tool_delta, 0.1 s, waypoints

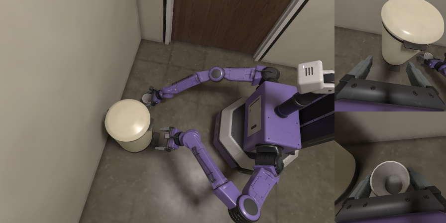R -112 1240 602, -74 67 2, 3 0 100, 94. L -2 962 235, -69 71 16, 22 0 98, 94. Camera 1311, 3 92 38, 100 -3 0

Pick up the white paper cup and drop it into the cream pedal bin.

R500500501500500500497 L500500500
